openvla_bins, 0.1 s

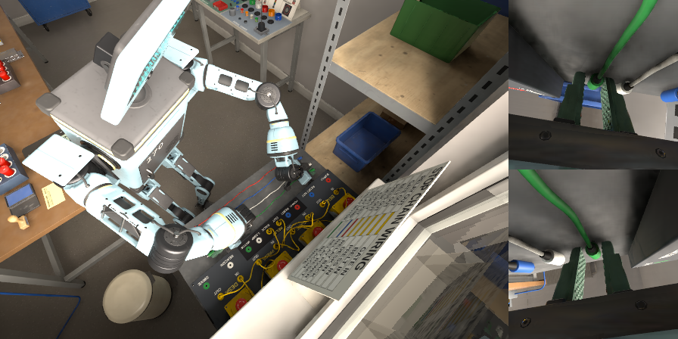R -164 326 932, -60 73 33, 61 68 -40, 20. L 268 7 1108, 66 -3 75, -52 -74 43, 20. Base. Camera 983, -1 -50 -87

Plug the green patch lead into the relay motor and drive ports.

128 128 128 128 128 128 47 128 128 128 128 128 128 45 128 128 128
